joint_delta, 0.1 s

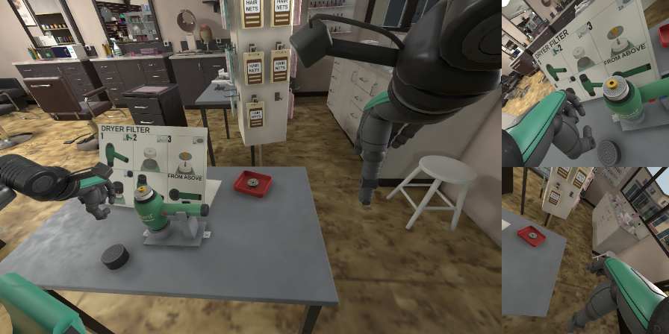R joints 121 35 -83 120 -100 95 -96, 425 -24 356, 0 0 -100, 100 0 0, 96, tips 15 -12 123, 21 106 124, 4 106 125, -13 107 122, -28 104 102. L joints 133 130 -118 128 52 -74 36, 334 530 159, -1 -1 -100, -82 -57 1, 11, tips 18 -29 106, 18 -65 108, 6 -44 74, -10 -40 65, -22 -39 59. Torso joints 235. Base. Camera 144 34 542, 74 33 -59, 37 -93 -5

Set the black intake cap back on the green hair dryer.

R500500500500500500500500 L440539466521424550587499t500500500i499501500m500500500r500500501l501499500 B500500500
